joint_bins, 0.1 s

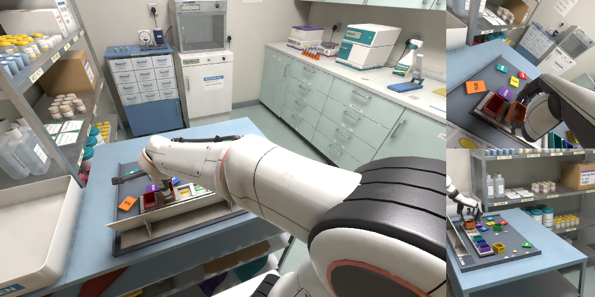R joints -24 -11 129 -40 35 38, 517 160 78, 1 -1 -100, 100 -1 1, 47, tips 22 33 176, 33 102 178, 9 102 177, -15 61 79, -31 59 72. Torso joints 395. Base. Camera 21 127 632, 72 -27 -64, -34 -94 0

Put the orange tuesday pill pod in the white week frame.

128 128 128 128 128 128 60 128 128 128 128 128 128 128 128 128 128 128 128 128 128 128 128 128 128 128
